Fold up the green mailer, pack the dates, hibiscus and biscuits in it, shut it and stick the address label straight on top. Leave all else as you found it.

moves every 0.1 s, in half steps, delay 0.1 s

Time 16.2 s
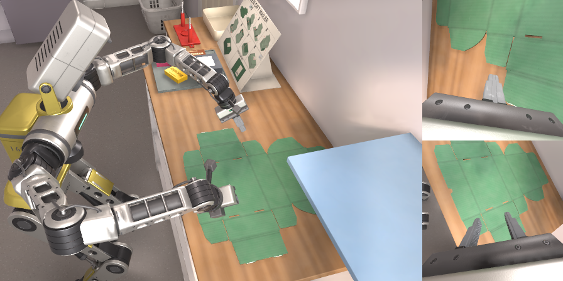C545 R518724411536578550592461494052e430677358 L533746514547588491413544476000e453694566

R561528495523544501500
R561528495523546501493e521512513
R561528493523546501500e523506518
R561530493523544501493 L500500500
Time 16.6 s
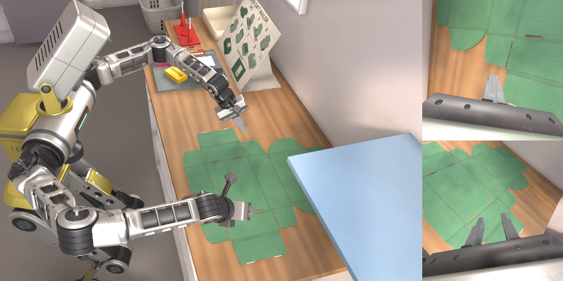C545 R529730410550571549586466462037e433679360 L533746514547588491413544476000e453693566

R561530493523544501500
R561528493523544501492
R561528493523546501500
R561530493523546503493
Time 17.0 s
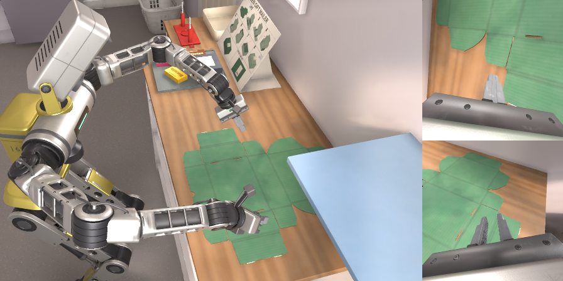C545 R542736409564564542568477431022e439682365 L533746514547588491413544476000e453693566

R561528493523544503500
R561530493523544501494
R561530493523546501500
R557528494521542502492
